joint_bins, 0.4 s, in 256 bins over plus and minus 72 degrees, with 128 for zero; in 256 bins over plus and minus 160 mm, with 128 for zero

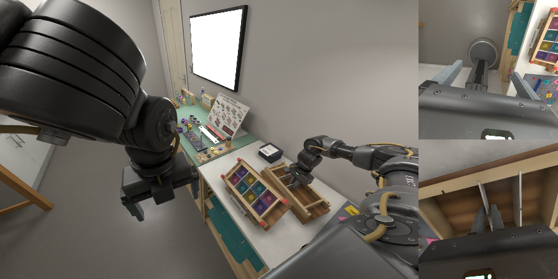R joints 46 78 -69 78 -67 -4 2, 367 -652 917, 0 0 -100, 100 -7 -1, 14. L joints 137 -1 -95 120 -58 37 -140, 316 -20 1285, 0 0 -100, 0 -100 0, 110. Torso joints 877. Base. Camera 130 -36 1587, 73 -32 -60, -40 -91 0

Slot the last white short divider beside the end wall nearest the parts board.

131 130 130 131 123 128 129 33 128 128 128 128 128 128 128 255 128 128 128 128
